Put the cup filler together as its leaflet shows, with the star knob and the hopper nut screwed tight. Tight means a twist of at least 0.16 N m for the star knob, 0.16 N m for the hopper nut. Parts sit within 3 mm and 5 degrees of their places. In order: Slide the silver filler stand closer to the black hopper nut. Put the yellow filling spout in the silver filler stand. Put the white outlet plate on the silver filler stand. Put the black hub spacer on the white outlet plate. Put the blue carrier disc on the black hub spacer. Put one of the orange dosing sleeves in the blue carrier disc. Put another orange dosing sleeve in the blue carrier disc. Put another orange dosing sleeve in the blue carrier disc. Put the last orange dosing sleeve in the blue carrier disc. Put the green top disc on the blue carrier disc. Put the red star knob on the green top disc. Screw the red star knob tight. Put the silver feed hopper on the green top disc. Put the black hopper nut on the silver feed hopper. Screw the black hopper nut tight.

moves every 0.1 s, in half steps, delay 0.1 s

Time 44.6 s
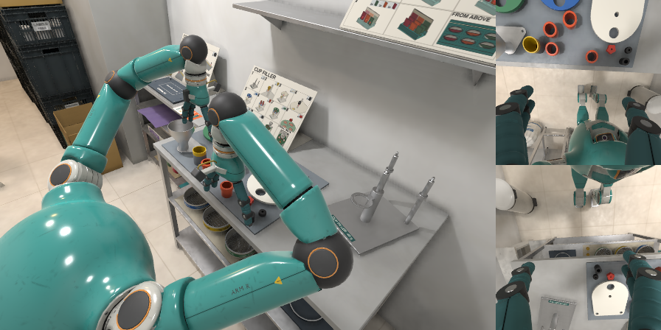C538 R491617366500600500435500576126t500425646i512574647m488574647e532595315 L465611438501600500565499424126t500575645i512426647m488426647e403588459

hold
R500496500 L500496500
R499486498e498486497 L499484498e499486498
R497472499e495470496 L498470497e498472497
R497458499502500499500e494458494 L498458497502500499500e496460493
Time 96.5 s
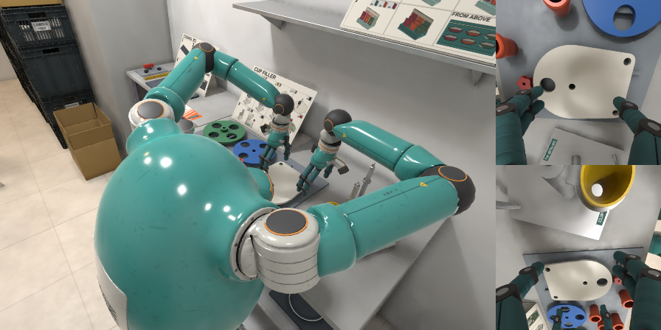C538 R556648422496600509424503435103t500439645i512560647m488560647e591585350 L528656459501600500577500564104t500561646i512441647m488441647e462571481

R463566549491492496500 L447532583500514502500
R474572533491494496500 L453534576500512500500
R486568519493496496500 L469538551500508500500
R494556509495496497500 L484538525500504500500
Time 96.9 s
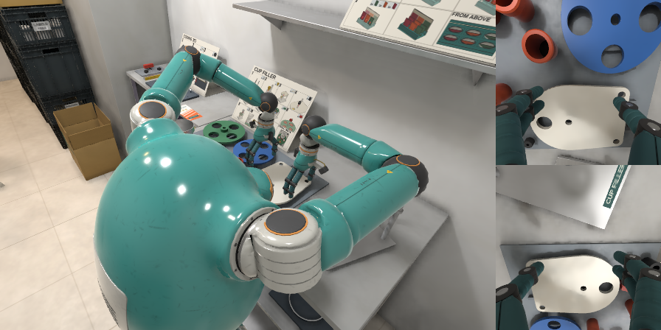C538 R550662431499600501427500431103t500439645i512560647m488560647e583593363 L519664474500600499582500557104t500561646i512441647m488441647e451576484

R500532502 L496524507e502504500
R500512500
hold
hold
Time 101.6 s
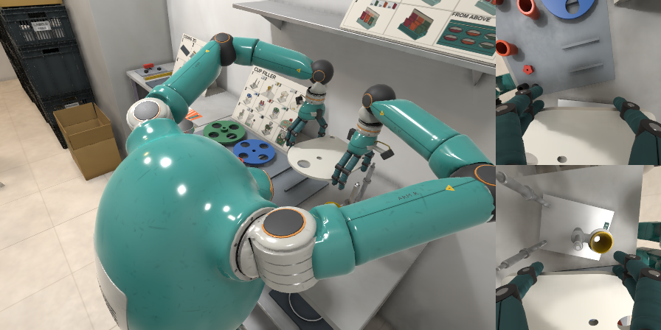C538 R580624402500600500420500440104t500439645i512560647m488560646e595572331 L555625447499600500591500541104t500561645i512440647m488440646e482560469

R538488455502508500500 L564490440498512498500
R538488457502508502500 L564490440498512498500m500501501
R538490457502510502500 L564488440498510498500
R538490457502508500500 L562488440498510498500
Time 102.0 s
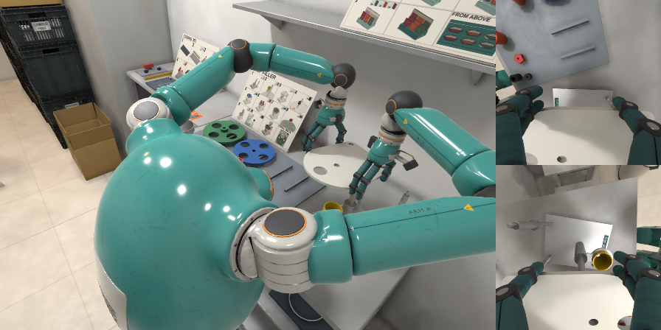C538 R591622389500600500416500446104t500439645i512560647m488560646e597572315 L569623436499600501594500534104t500561646i512440647m488439647e498562457

R536490457502508500500 L562488440498510498500
R535488459502508500500 L560490441498510498500m500502500
R530490466500508500500m500499501 L553492446498510498500t500501499
R516492483 L533494462
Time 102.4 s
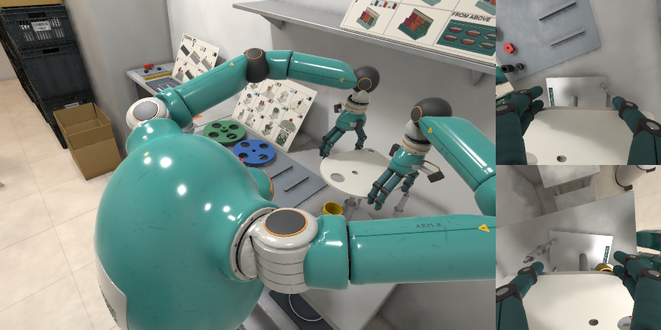C538 R599621379500600499412500452104t500439645i512560647m488560646e596572305 L581621427499600501596500528104t500561646i512440647m488439647e508565444

hold
Rt500499500 L503496486m500502500
R494496511
Rm500499500
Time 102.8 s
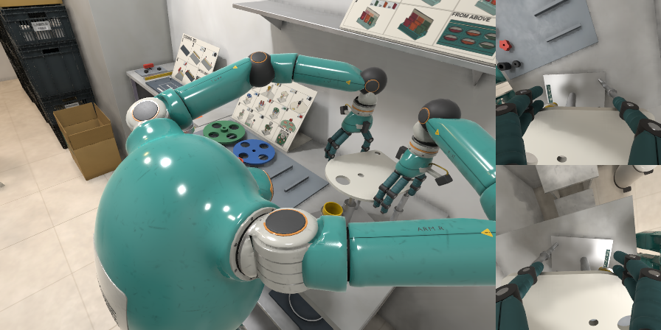C538 R600621378501600499412500452104t500439645i512560647m488560647e596572304 L582621426500600501596500527104t500561645i512440647m488440647e509565443

R496498509 L503498484498502500500
R494508509504500501500 L503508484m500502500
R492520509t500499500 L503518484
R492524509 L503524484
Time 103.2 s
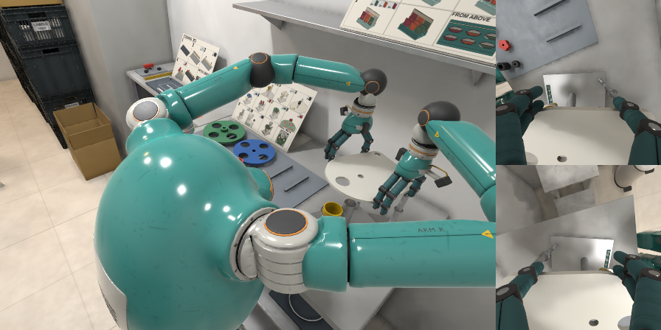C538 R600623378501600499412500453104t500439646i512560647m488560647e596573304 L582624426499600501596500527104t500561645i512440647m488440646e509566443

R494522509m500499499 L505522485500504500500
R494514509 L503514484
hold
hold
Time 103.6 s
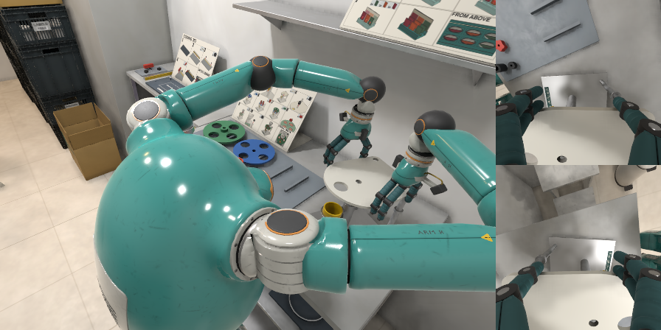C538 R600627377500600499412500453104t500439646i512560647m488560646e596574303 L582627425499600502597501526104t500561645i512440647m488440646e510568443

Lt500501500
R494496509502500502500
hold
Lm500502501
Rm500498501
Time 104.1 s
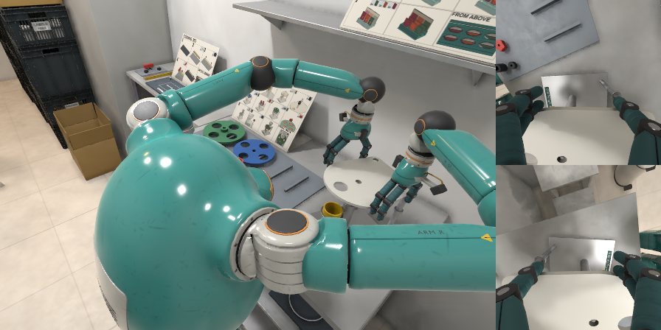C538 R600627377500600499412500453104t500439646i512560647m488560646e596574303 L582627425499600501597501526104t500561645i512440647m488440647e510568443

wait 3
Lm500503500
hold
hold
Rt500499499
L503498486498500498500
R496498511502498498500
L503500486497502497500m500502501
R494500509 L503502484
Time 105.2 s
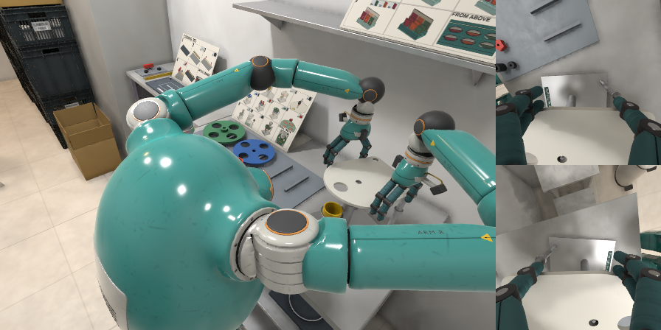C538 R600627377501600499412500453104t500439645i512560647m488560647e596574303 L582627426500600502596500526104t500561645i512440647m488440646e510568443

R494504509 L503504484
R494506509t500499500 L503506484
R494506511 L503506484m500502500
Re499494506
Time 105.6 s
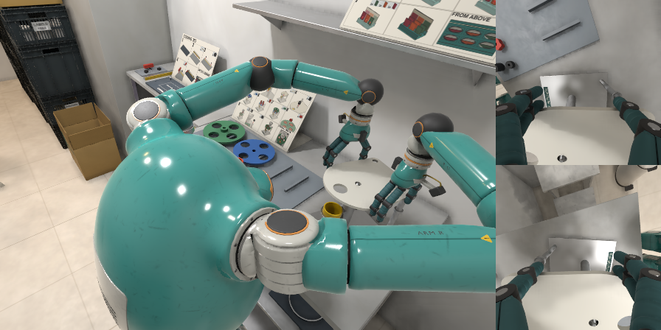C538 R600629377501600499412500453104t500439645i512560647m488560647e596575303 L582629425500600501596500526104t500561645i512440647m488440647e510569444

hold
hold
Rm500498500
R496500511 L503502486
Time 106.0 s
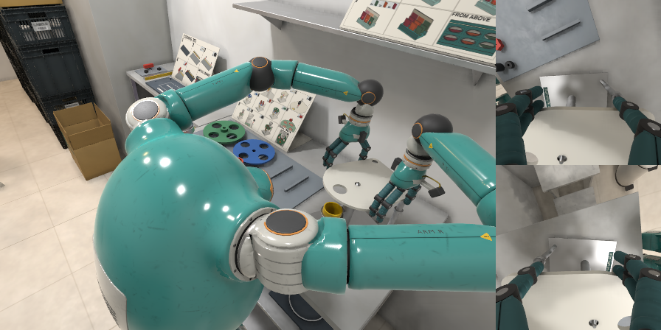C538 R600629377501600499412500453104t500439645i512560647m488560647e596574303 L582629425500600501596500526104t500561645i512440647m488440647e510569443

R494506511 L503508486
R494512509m500498500 L503512484
R494510509t500498501 L503510484
R496506511 L503508484m500503500
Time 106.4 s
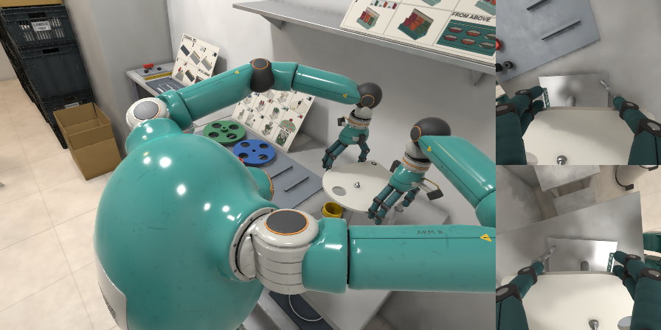C538 R600632377501600499412500453104t500439645i512560647m488560647e596575303 L582632425500600501596500526104t500561645i512440647m488440647e510570444

R494506511 L503506486
R494504511t500499500 L503506486
Rt500499499
hold
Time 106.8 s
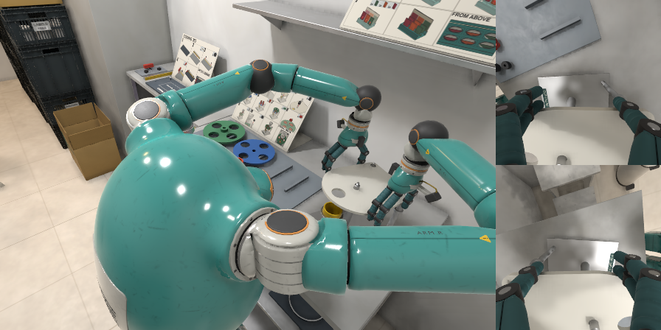C538 R600633377501600499412501453104t500439646i512560647m488560646e596576303 L582633425500600501597500526104t500561645i512440647m488440646e510571444

Rt500499499
hold
R496504511 L503504484
R496518511 L503518484
R494532511 L503532484m500503501
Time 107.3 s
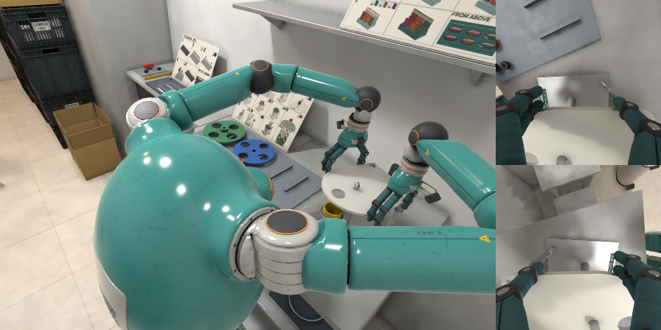C538 R600635377501600499412500453104t500439646i512560647m488560646e597576303 L582635425500600501596500526104t500561645i512440647m488440646e510572444

R494538511 L503538486
R494534511t500499499 L503536486
R494530509 L501532484
R494524509 L503526484
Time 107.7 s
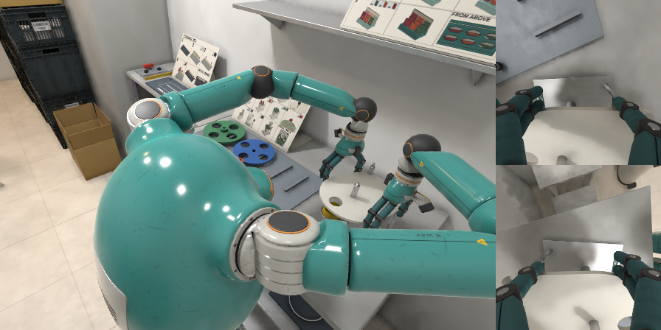C538 R600643377501600499412501453104t500439645i512560647m488560646e597580303 L582644425500600501596500526104t500561645i512440647m488440647e511576445

R494518511 L503518486
R494510511t500499500 L503512486e503498495
hold
Lt500500501
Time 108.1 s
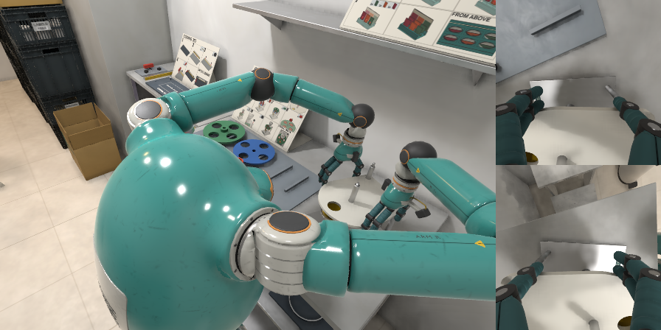C538 R600647377501600499412500453104t500439645i512560647m488560646e597581303 L582647426500600501596500526104t500561645i512440647m488440647e511577445

hold
hold
R500496502 L499498496t500499500
R502496490 L495498505
R506492483t500500501 L493494515t500499499m500502500
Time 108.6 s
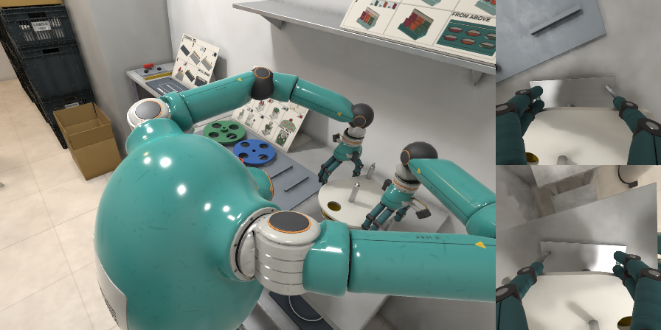C538 R600646377501600500412501453104t500438645i512560647m488560646e597581303 L582647426500600500597500526104t500562646i512440647m488441647e511576445

R507490479 L491490521m500499500
R505494485t500501500m500501500 L493492515
hold
Lt500501500
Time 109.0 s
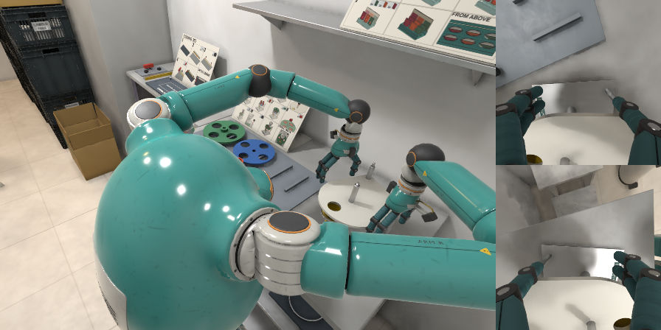C538 R601645374501600500412501453104t500439646i512560647m488559647e597580299 L580645429500600500597500526103t500560645i512440647m488441647e509575448

hold
R500496500502500500500t500496500i500504499m500505500 L500494500t500496500i500504500m500503500
R500478498505500503500t500487500i500513499m500513500 L498474500t500487500i500512500m500511500
R502460492511502504500t500490501i500513500 L493452496500502500500
R507442477519504508500t500493501i500510500m500509500 L466446489500508500500i500512500m500511500
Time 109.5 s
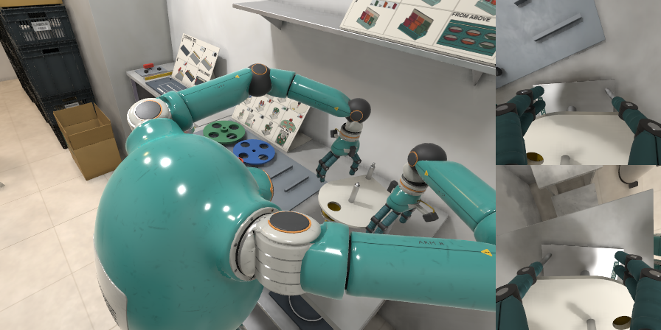C538 R602642373499600503412501453119t500431646i512567647m488568647e596579296 L580642429500600500597500525090t500554645i512446647m488447647e508572448

R513434458524506511500t500496500 L432458481500514500500t500496500i500512500m500511500
R518430443528508514500 L411486475500518500500t500497500i500512500m500511500
R518434436528510514500 L402516471500520500500t500495500i500512500m500511500
R519442441526510514500 L400532470500520502500t500492500i500505500m500510500
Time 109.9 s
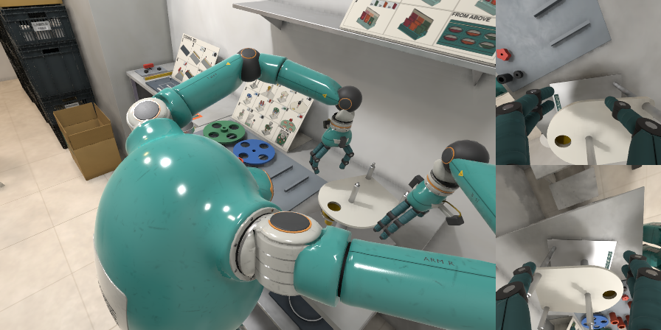C538 R604628364492597522409502458126t500426646i512574647m488574647e587573277 L565636424501600500599499515071t500548645i512460647m488459647e497565458

R517454448522508513500 L400534470500518502500t500491500i500505500m500505500
R512484462520506510500 L400536470500518502500t500490500i500504500m500505500
R507510477517504508500 L400536470500520502500t500498500m500503499
R504514489509502506500 L398536470500520502500t500494499i500508499m500508498
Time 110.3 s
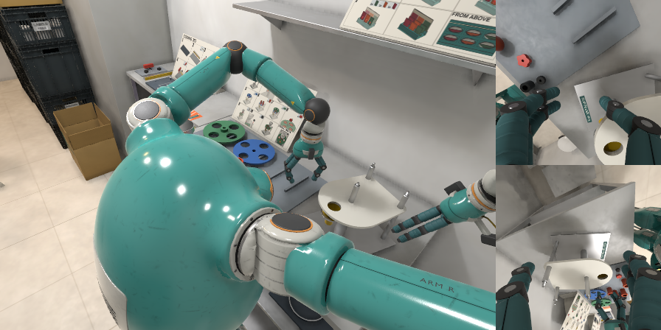C538 R607621354486591538407501463126t500425645i512574647m488574647e579570266 L543643418501600501600499500054t500537645i512466647m488467647e488564466

R503506497503500503500 L400534470500518502500t500499500i500501500m500501500e472498518
L402534473500518502500t500493499i500504499m500504499e479498514
L404538471500520502500t500498500i500498500m500497500e485506513
L416548474498518502500m500498500e497522512
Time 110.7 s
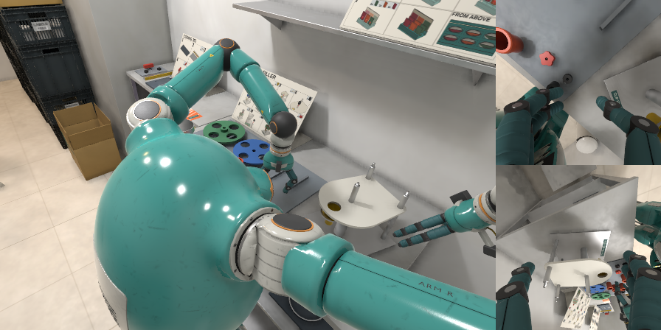C538 R607622354484590541407500463126t500425645i512574647m488574647e578570266 L521651412501600501599500486046t500534645i512470646m488471646e484565469

L431556479500514500500t500500501
L458560487500510500500
L481550494
L492532498
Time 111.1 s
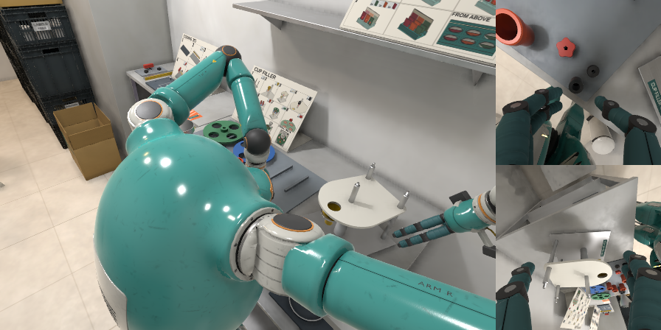C538 R607622354484590540407500463126t500425645i512574647m488574647e578570266 L509663408501600501597499477047t500533646i512469646m488469646e486573470

hold
hold
hold
hold
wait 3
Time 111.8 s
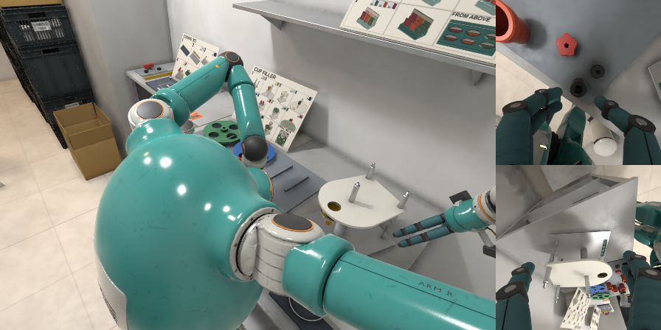C538 R607622354484590540407500463126t500425645i512574647m488574647e578570266 L509666408501600501597500477047t500533646i512469646m488469646e487574471

hold
R500502502
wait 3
L502516502
L503532505500500502500
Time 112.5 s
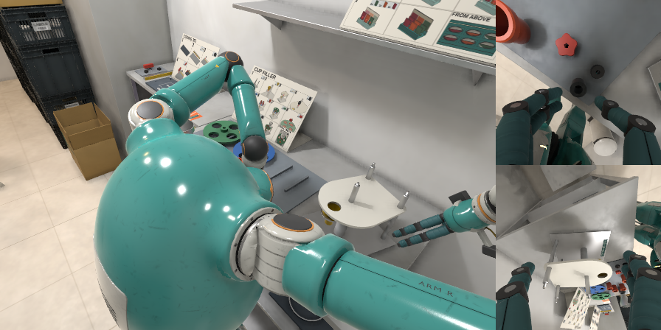C538 R607623354484590540407500463126t500425645i512574647m488574647e579570266 L509666408501600501597500477047t500533646i512469646m488469646e487574471

R500500500 L503538503
L502536502
L500534500e506522499
L500528500e507518497
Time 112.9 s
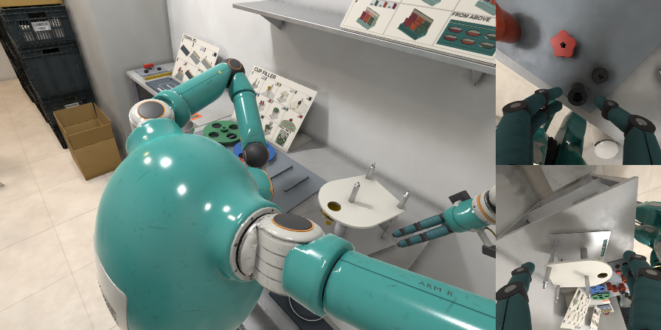C538 R607623354484590540407500463126t500425645i512574647m488574647e579570266 L509674409499600500597501477047t500533646i512469646m488469646e488581471

L500516500e502510498
L500506500e500504500
Le500500502
hold
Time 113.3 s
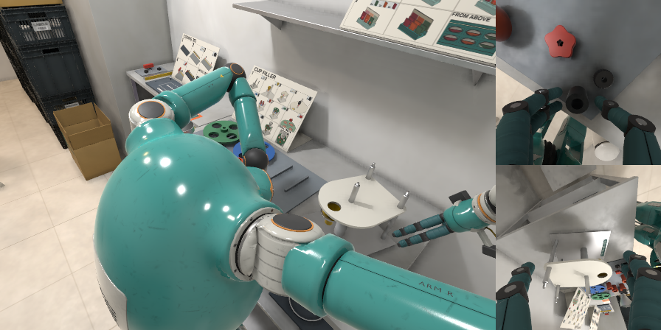C538 R607622354484590541407500463126t500425645i512574647m488574647e579570266 L509677409500600501597500477047t500533646i512469646m488469646e489582470

Lt500495499i500504500m500504500
Lt500487499i500511500m500511500
Lt500488500i500511500m500511500
Lt500489500i500512500m500511500
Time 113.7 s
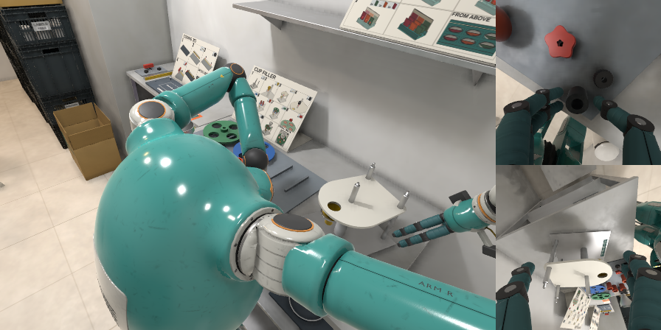C538 R607623354484590540407500463126t500425645i512574647m488574647e578570266 L509677409500600500597500477034t500526645i512474646m488474646e489583471

Lt500494500m500507500
Lt500492497i500506498m500506498
Lt500479490i500514494m500516494
Lt500468482i500523489m500524489
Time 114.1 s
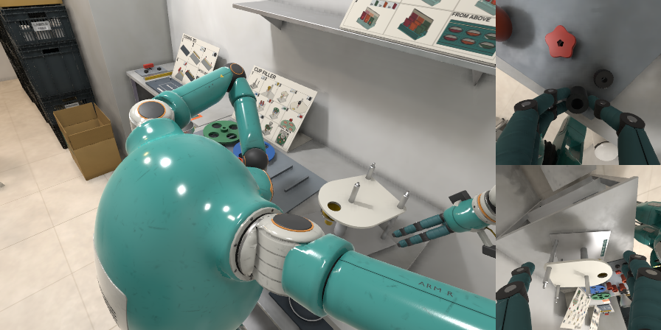C538 R607623354484590540407500463126t500425645i512574647m488574647e579570266 L509677409500600500597500477023t500520645i512481646m488479647e489583471

Lm500525489
Lt500469483i500525489m500526489
Lt500470484
hold
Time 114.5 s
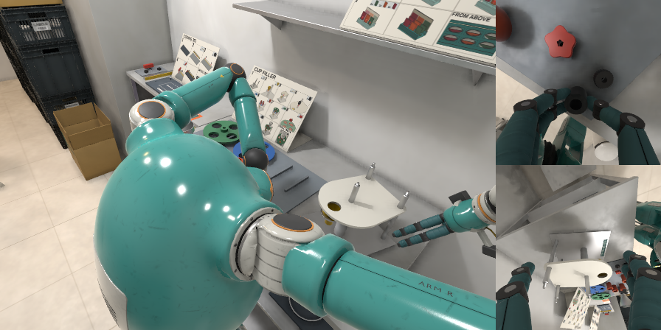C538 R607623354484590540407500463126t500425645i512574647m488574647e579570266 L509677409500600500597500477020t500518644i512481646m488480646e489583471

hold
L500482500
L500460500
L500442500
L500436500e482444500
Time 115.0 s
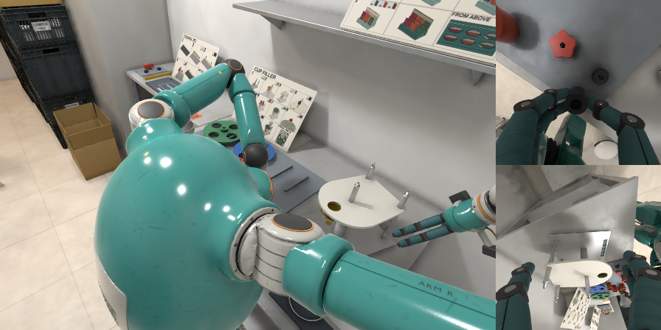C538 R607623354484590540407500463126t500425645i512574647m488574647e578570266 L509670409500600501597500477020t500518644i512481646m488480646e487577471

L500442500e482448498
L500456500e486464499
L500476500e494482501
hold
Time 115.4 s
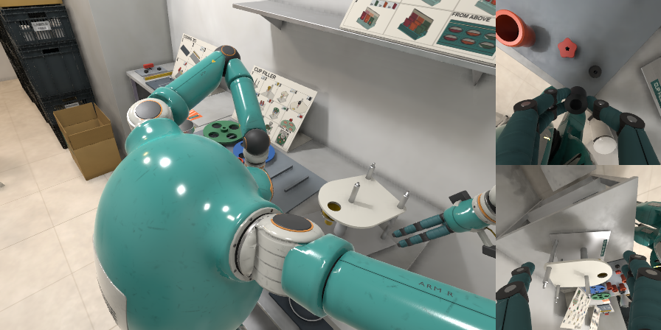C538 R607623354484590540407500463126t500425645i512574647m488574647e579570266 L509660409500600500597500477020t500518644i512481646m488480646e484569471

hold
hold
hold
B499496500
B497488500
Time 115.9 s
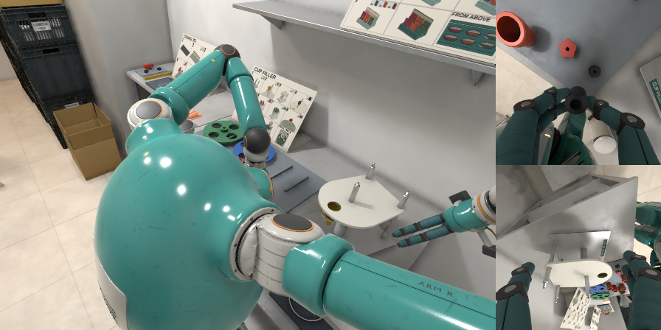C538 R607623354484590540407500463126t500425645i512574647m488574647e579570265 L509660409500600500597500477020t500518644i512481646m488480646e484569470

B494480500
B492474499
B491470499
B491469499
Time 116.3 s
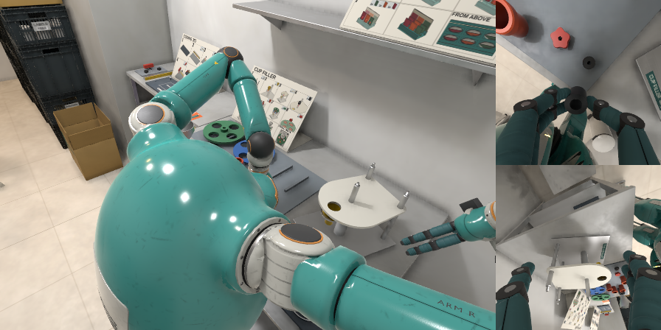C538 R610623347484590540407500463126t500425645i512574647m488574647e582570259 L512660402500600500597500477020t500518644i512481646m488480646e487569464

B492471499
B493474499
B495480500
B497488500
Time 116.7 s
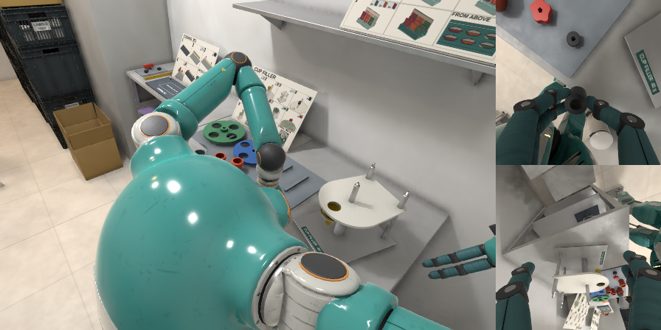C538 R617623333484590541407500463126t500425645i512574647m488574647e588570244 L519660388500600501597500476020t500518644i512481646m488480646e494569450

Lt500471485m500527488
hold
hold
hold
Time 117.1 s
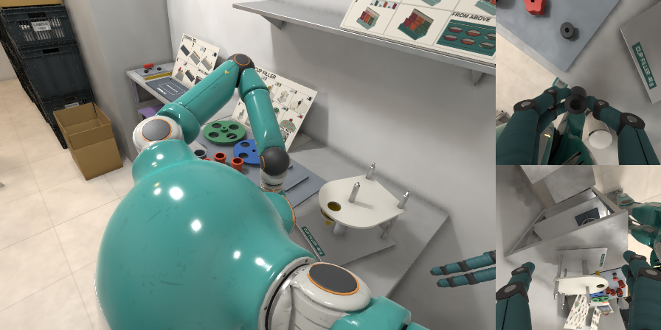C538 R617623332484590541407500463126t500425645i512574647m488574647e588570243 L519660387500600500597500476020t500518644i512481646m488480646e495569449

hold
hold
hold
R496480511 L508476502
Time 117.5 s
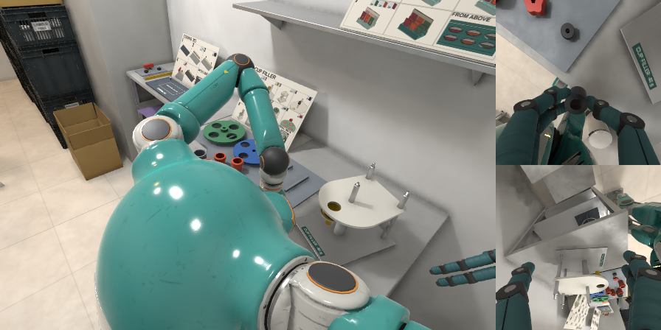C538 R617623331484590541407500463126t500425645i512574647m488574647e588570243 L519660387500600500597500476020t500518644i512481646m488480646e495569449

R491466525 L522452505500498500500
R479472551 L551442511500492500500
R470490575 L576442516500488500500
R465502587 L590442519500488500500
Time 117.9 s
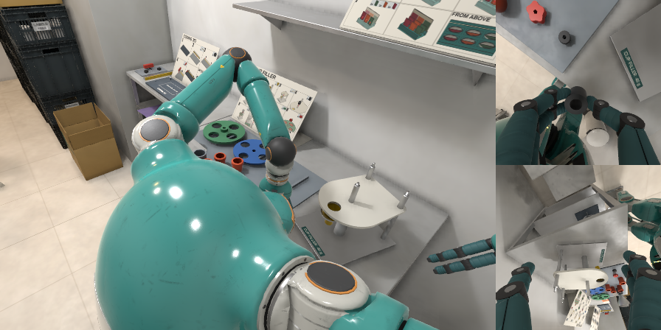C538 R615618337484590541407500464126t500425645i512574647m488574647e591570247 L525652388500600500598500479020t500518644i512481646m488480646e493564448

R468508583 L594442518500488500500
R476520558 L594442518500488500500
R488528528 L592442517500488500500e527480471
R496522509 L592442517500488500500
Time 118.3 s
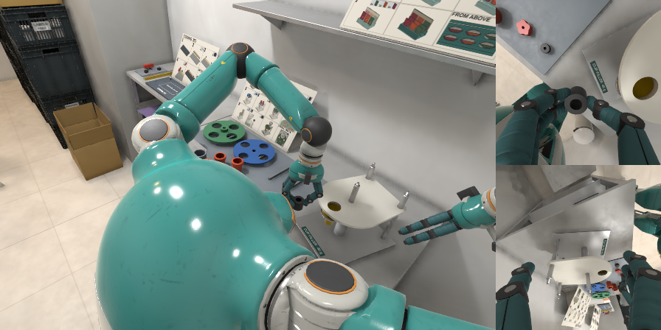C538 R608621354484590540407500463126t500425646i512574647m488574647e599575259 L547637392499600500599501489020t500518644i512481646m488480646e498559442

L592442517502488498500
L592442517502488498500
L592442517500488498500
L592444519500488498500
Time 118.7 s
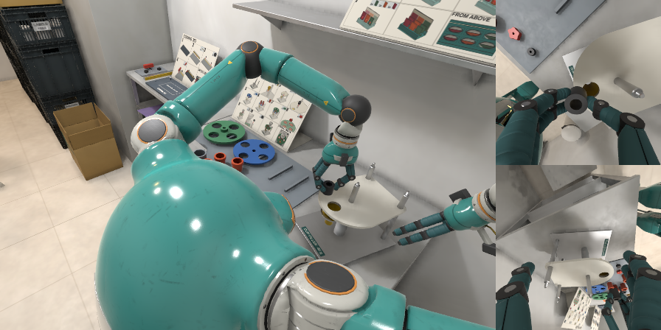C538 R608622355484590540407500464126t500425646i512574647m488574647e599575259 L567624396499600500600501498020t500518644i512481646m488480646e506557434

L586450518500488498500
L565478512500490500500
L539510508502494500500
R498500500500498500500 L519516506
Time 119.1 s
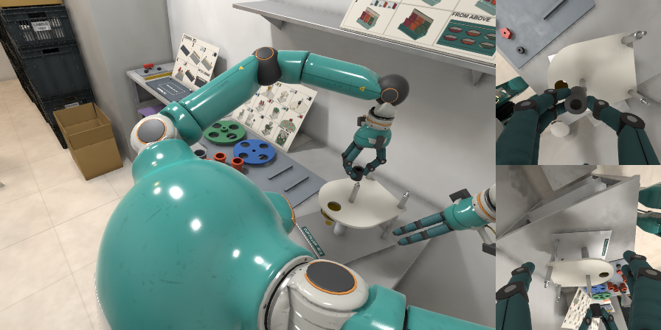C538 R608622355484590541407500464126t500425646i512574647m488574647e599575259 L582616398499600500600501505020t500518644i512481646m488480646e513558426

hold
R500500500
L500500500500500498500
hold
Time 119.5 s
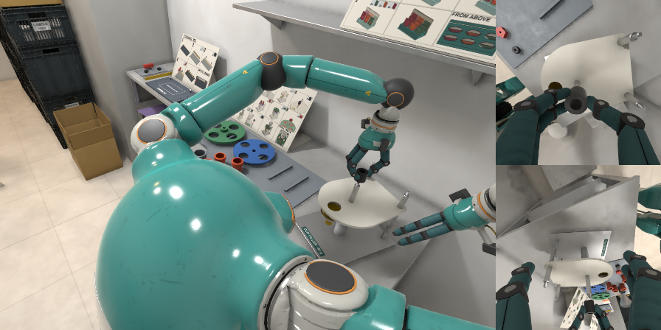C538 R608622355484590540407500463126t500425646i512574647m488574647e599575259 L585618399499600501600501506020t500518644i512481646m488480646e515560424

hold
hold
L497506495498500502500
L495514493497500505500
L499518496
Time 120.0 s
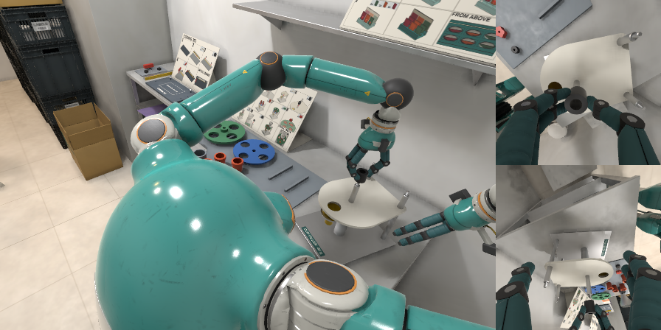C538 R608622355484590540407500463126t500425646i512574647m488574647e599575259 L584619399499600500600501506020t500518644i512481646m488480646e515560425

L500518498
L500514500
L500512500
L500510500
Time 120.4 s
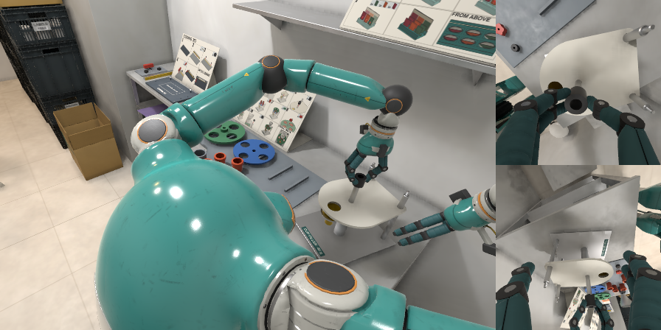C538 R608623355484590540407500463126t500425646i512574647m488574647e599575259 L584622398497600499600503506020t500518644i512481646m488480646e516562425

L500510500
L500506500
hold
hold
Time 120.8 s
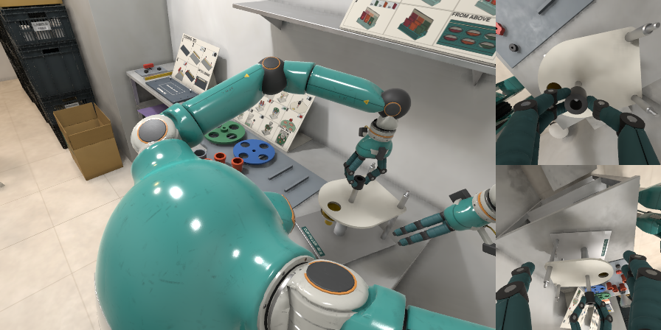C538 R608622355484590540407500463126t500425645i512574647m488574647e599575259 L584624398497600499600503506020t500518644i512481646m488480646e516563425

L500516500t500472486i500526488m500527487
L500536500
L500546500
L500544500
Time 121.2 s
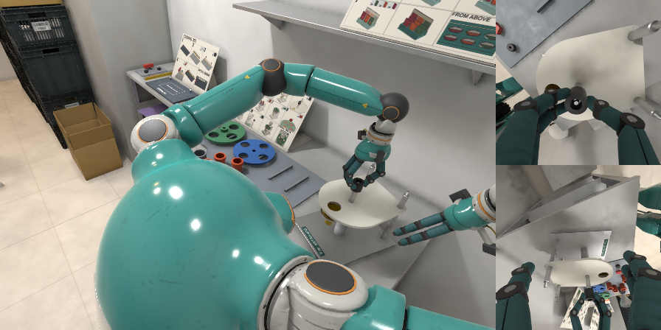C538 R608622355484590540407500463126t500425646i512574647m488574647e599575259 L584628398497600499600503506020t500518644i512482646m488481646e516565425

L500540500
L498538500
L500528500
L500520500
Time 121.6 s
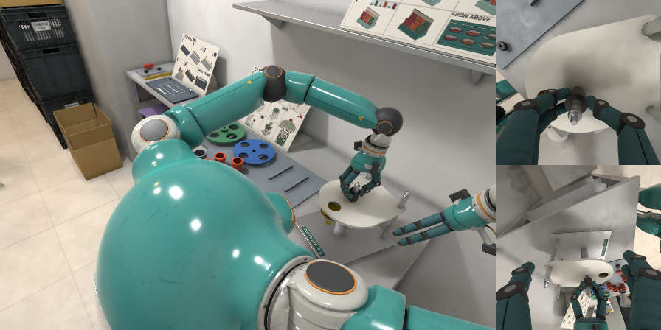C538 R608622355484590540407500463126t500425646i512574647m488574647e599575259 L584638398497600499600503506020t500518644i512482646m488481646e517570427

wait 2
L500502500
hold
Lt500478490i500519492m500521491
Lt500492498i500507498m500507498
Lt500501500i500499500m500499500
